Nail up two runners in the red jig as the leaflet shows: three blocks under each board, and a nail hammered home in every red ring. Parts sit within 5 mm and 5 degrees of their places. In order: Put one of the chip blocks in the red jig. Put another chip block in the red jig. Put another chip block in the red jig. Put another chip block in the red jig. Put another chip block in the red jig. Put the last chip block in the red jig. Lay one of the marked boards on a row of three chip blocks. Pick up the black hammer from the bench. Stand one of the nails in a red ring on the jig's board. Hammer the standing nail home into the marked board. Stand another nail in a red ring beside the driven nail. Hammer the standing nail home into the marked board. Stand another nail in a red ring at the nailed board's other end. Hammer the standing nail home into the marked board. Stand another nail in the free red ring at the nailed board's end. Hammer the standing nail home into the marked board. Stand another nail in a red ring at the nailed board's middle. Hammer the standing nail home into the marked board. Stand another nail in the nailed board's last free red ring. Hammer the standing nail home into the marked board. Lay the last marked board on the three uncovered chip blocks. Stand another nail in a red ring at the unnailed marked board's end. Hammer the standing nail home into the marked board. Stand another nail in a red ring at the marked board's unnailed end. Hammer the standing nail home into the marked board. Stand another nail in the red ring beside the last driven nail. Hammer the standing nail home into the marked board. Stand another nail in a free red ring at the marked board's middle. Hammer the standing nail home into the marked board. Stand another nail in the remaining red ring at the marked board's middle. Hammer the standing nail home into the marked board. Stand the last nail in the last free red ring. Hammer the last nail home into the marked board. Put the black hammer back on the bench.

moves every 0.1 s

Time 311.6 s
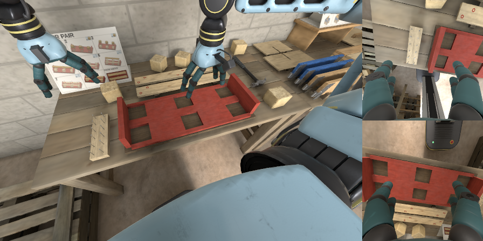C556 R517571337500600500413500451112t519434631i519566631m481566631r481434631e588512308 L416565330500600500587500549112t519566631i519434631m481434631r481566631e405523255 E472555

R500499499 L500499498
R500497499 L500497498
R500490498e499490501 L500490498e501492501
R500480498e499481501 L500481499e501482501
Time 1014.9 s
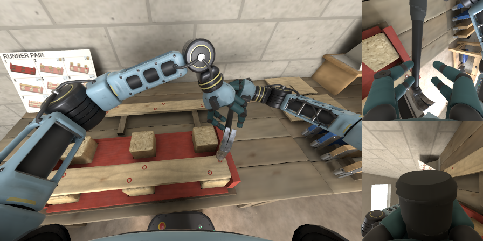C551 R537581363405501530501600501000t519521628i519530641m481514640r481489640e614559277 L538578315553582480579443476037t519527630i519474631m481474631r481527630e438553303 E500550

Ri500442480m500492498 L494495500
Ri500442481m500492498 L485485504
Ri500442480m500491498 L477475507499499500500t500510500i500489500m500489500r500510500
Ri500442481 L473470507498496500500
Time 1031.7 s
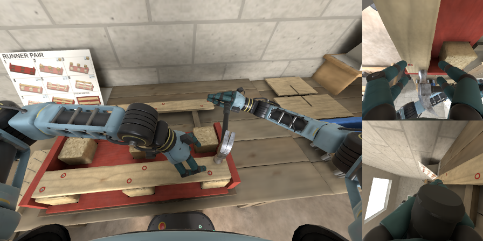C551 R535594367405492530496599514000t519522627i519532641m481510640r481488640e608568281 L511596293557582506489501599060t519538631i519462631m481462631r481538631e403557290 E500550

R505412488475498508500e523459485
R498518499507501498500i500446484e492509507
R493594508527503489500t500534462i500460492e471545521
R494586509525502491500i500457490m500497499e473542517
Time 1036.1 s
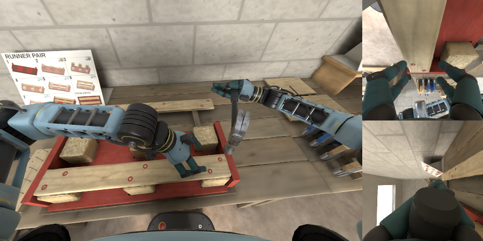C551 R537587368405495530497600505000t519524627i519533641m481513640r481489640e610564283 L511595293557582507489500599060t519538631i519462631m481462631r481538631e403557293 E500550

R498527504507501497500m500498500e492512504
R504421493475499508500i500440481e523459486
R506396488469498510500
R500484496497501501500i500439480m500502500
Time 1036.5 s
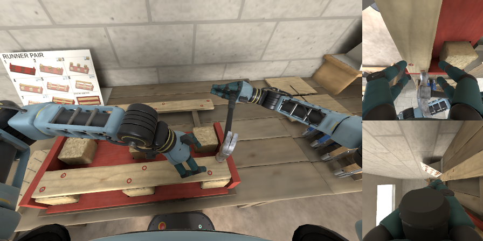C551 R538578366405494530493600496000t519522627i519532641m481519641r481489640e612559279 L511596293557582506489500599060t519538631i519462631m481462631r481538631e403557291 E500550

R493578505523503491500i500460492m500493499
R493595508527503489500i500457491m500496499e471548519
R498527503507501497500i500454490m500497499e492511506
R504421492475498508500i500449488m500498499e522457489
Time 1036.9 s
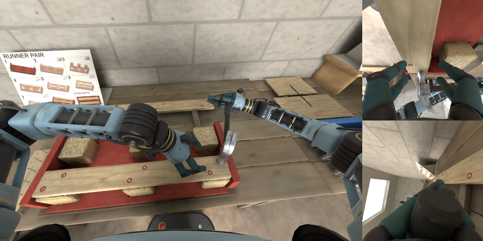C551 R536598368405495531499599514000t519524626i519534641m481512640r481487640e606569282 L511596293557582506489501599060t519538631i519462631m481462631r481538631e403557290 E500550

R507396488469498510500i500447487
R500484496498500500500i500444485m500498500
R493577505523502491500i500443484m500494500
R493595508526502490500i500441482m500495500
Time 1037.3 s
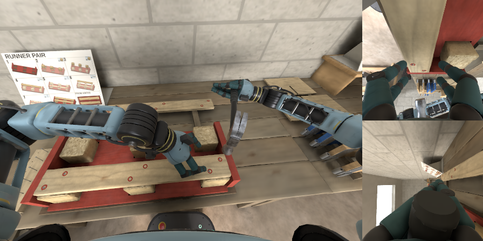C551 R538581368405495530495600500000t519524627i519533641m481512640r481489640e610564283 L511595293557582506489500599060t519538631i519462631m481462631r481538631e403557292 E500550

R498528503506501498500m500498500e491512506
R505423493475499508500i500440481e522460488
R506397489469498510500m500501500e527449484
R499484496498501500500e503493500
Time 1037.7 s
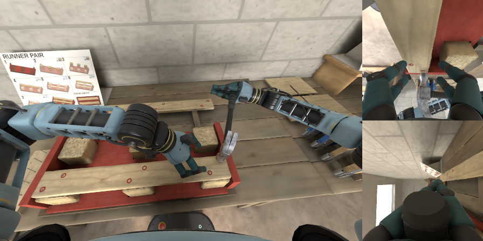C551 R538579367405495530493600496000t519523627i519532641m481519641r481489640e612560280 L511596293557582506489500599060t519538631i519462631m481462631r481538631e403557291 E500550

R493577504523503491500i500452489m500492499e475540516
R493594508527503490500i500450487m500495499e470547519
R498526503506501498500i500447486
R504422493475498508500i500445485
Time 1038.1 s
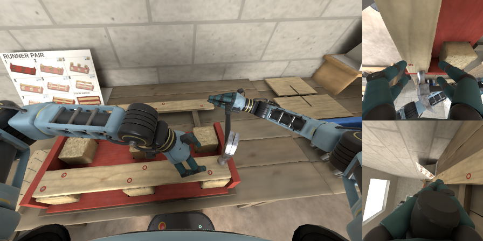C551 R537599368405495530499599513000t519524627i519533641m481511640r481487640e606569283 L511596293557582506489501599060t519538631i519462631m481462631r481538631e403557290 E500550

R506397488470498510500i500441483
R500484496498501500500e504493498
R493577505523503491500i500441481m500491499e474538517
R492595508526502490500i500441482e469545520
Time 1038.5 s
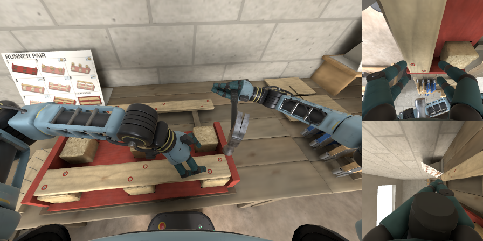C551 R538588369405495531497600506000t519523627i519533641m481512640r481489640e609564283 L511595293557582506489500599060t519538631i519462631m481462631r481538631e403557292 E500550

R497526503506501497500i500440481m500498500e492513505
R504421493475499508500i500441481e524460485
R506396488470498510500i500440480m500501500e529450481
R500483496498501501500i500441481e503493499
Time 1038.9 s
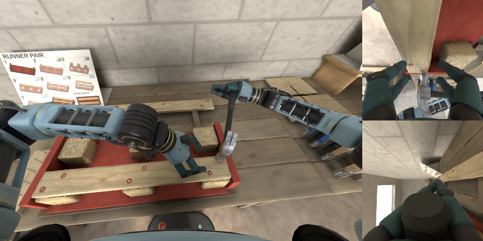C551 R538579367405495530493600496000t519522627i519531641m481519641r481489640e612560280 L511596292557582506489500599060t519538631i519462631m481462631r481538631e403557291 E500550

R493578504523502491500i500452488e474539516
R493595509527503490500i500450487m500495499
R497543503509501495500i500448486
R503477493483500501500i500444484
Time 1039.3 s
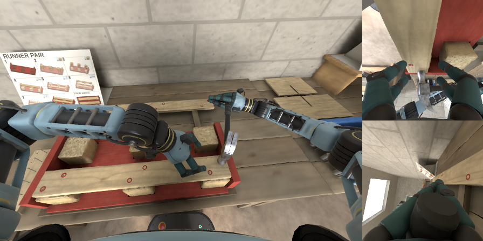C551 R537600369405495530499599514000t519523627i519533641m481510640r481487640e605570284 L511596293557582506489501599060t519538631i519462631m481462631r481538631e403557290 E500550

R507449488473499503500i500442483
R505455490478500504500i500440481
hold
Rm500496499
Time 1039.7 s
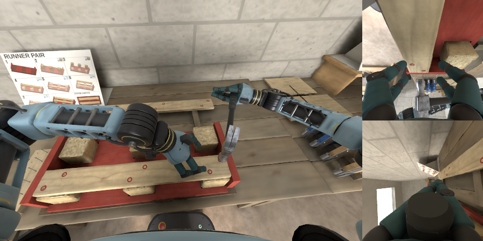C551 R539586367405499531496600491000t519523627i519532641m481516640r481489640e612561281 L511595293557582506489500599060t519538631i519462631m481462631r481538631e403557291 E500550

Rm500495499
R499498499496500500500i500440480m500495499
Ri500441481m500493499
Ri500440480m500492499
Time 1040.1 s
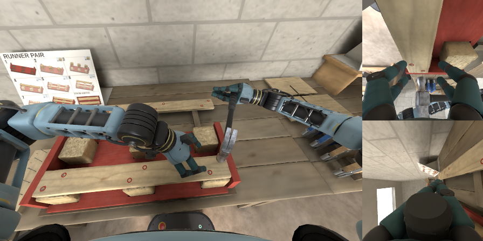C551 R539586367405499530497600493000t519523627i519532641m481517640r481489640e612562280 L511596293557582506489500599060t519538631i519462631m481462631r481538631e403557291 E500550

R499480499492500502500i500441481m500491499
R500437500486499507500i500440480m500490499e507474496
R499437502490500508500i500441481m500490499e505475498
R494519506514501498500m500488498e487514513
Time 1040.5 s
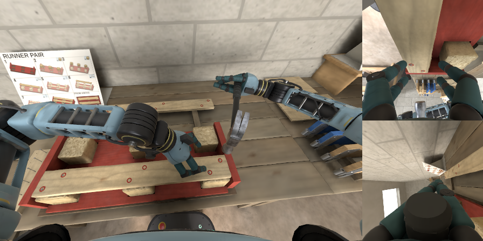C551 R539572367405495530491599487000t519523627i519532641m481517641r481489640e613556279 L511595293557582506489500599060t519538631i519462631m481462631r481538631e403557291 E500550

R490597509532503489500i500440480m500485497e469550522
R492600508529503489500m500489497e470551519
R498527502506502497500e493513504
R504421492474499508500m500499500e523460486
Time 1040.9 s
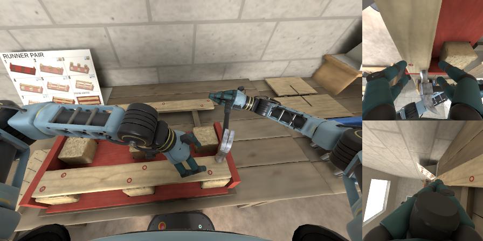C551 R537596370405494531499599514000t519523627i519532641m481503638r481489640e606568283 L511596293557582506489501599060t519538631i519462631m481462631r481538631e403557290 E500550

R506396488468498510500i500440481m500503501e528448482
R500484496496500501500m500504501e503494498
R494579504522502491500i500459492m500498500e475540516
R493596508526502490500i500457491e470548519
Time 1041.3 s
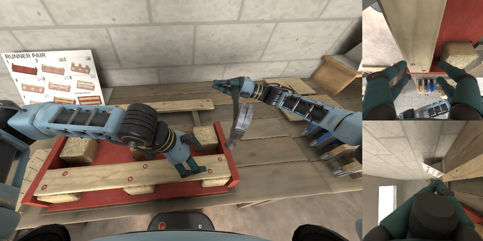C551 R538585370405495531496600504000t519523627i519533641m481510640r481489640e609563284 L511595293557582507489500599060t519538631i519462631m481462631r481538631e403557292 E500550

R498527503506501497500i500453490e492512505
R504421493475499508500i500451489e523459486
R506396488468498510500i500447487
R500484495497500501500i500446486
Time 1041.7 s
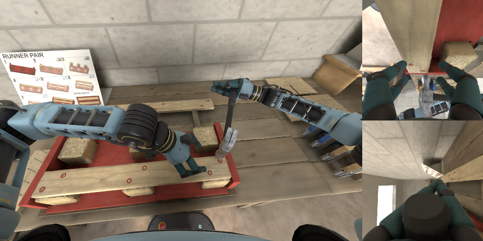C551 R538577369405494531492600496000t519523627i519533641m481520641r481489640e611559280 L511595292557582506489500599060t519538631i519462631m481462631r481538631e403557291 E500550

R494578504522502491500i500443483
R493596508526503489500i500441483m500494499e471547519
R498528503506501497500i500440481m500498500e492511505
R504422493475499508500e523458486
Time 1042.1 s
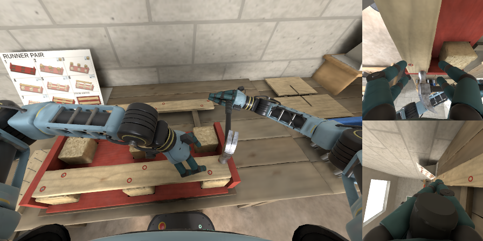C551 R537596370405495530499599513000t519523627i519533641m481511640r481489640e605568284 L511596293557582506489501599060t519538631i519462631m481462631r481538631e403557290 E500550

R506396488468498511500i500439480m500499500
R500484496497501501500i500440481
R493578504522503491500i500448486m500489498e475540516
R493596508526503489500i500447485
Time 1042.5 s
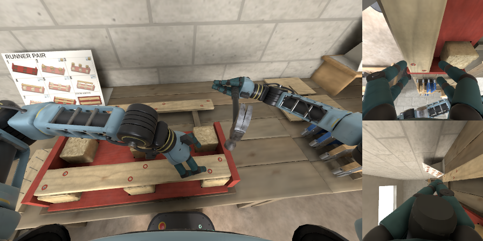C551 R538585371405495531496600504000t519523627i519532641m481512640r481489640e609564284 L511595293557582506489500599060t519538631i519462631m481462631r481538631e403557292 E500550

R497544503509502495500i500444483m500498499
R503480492484500501500i500442482
R506453486473499503500i500440481
R505459488477500503500
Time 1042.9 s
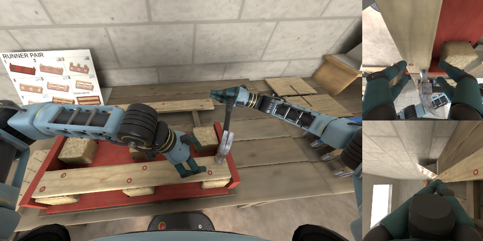C551 R538590369405498531498600499000t519523627i519532641m481512639r481489640e609564282 L511595293557582506489500599060t519538631i519462631m481462631r481538631e403557291 E500550

Ri500440480
Ri500441481m500491499
Ri500440480
Ri500441481
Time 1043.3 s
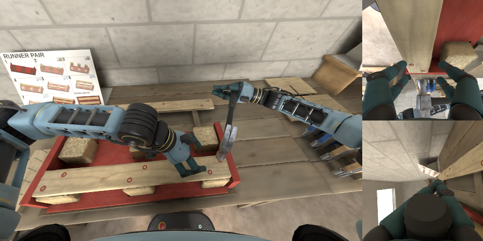C551 R539586368405499531496600492000t519523627i519532641m481516641r481489640e611561280 L511596293557582506489501599060t519538631i519462631m481462631r481538631e403557291 E500550

R498479497494499504500i500440480m500491499
R497433495489499512500i500441481m500492499e508478494
R495431496495499514500i500440480
R492510503516501503500i500441481
